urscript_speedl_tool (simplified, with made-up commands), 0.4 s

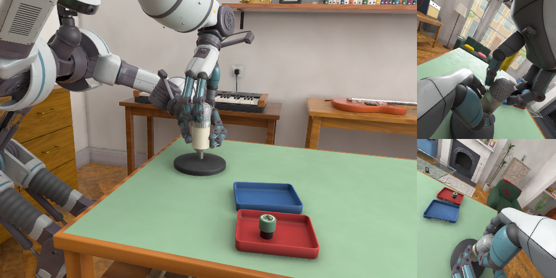R -9 173 816, 1 100 0, -43 0 -90, 43, tips 22 27 153, 30 90 155, 6 90 155. L -12 244 819, 2 44 -90, -100 0 -2, 39, tips 22 -28 153, 31 -86 154, 6 -88 155. Camera 323, 1 29 96, 100 -3 0

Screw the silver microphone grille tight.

right: speedl(in_tool([-0.001, -0.002, -0.001, 0.01, -0.01, -1.29]), a=5)
right: rq_move(134)
right: set_thumb([-0.003, -0.013, 0.001])
right: set_index([0.000, 0.010, 0.000])
right: set_middle([0.000, 0.008, 0.000])
left: speedl(in_tool([0.000, 0.000, 0.000, 0.00, 0.00, 0.00]), a=5)
left: rq_move(203)
left: set_thumb([0.000, 0.000, 0.000])
left: set_index([0.000, 0.000, 0.000])
left: set_middle([0.000, 0.000, 0.000])
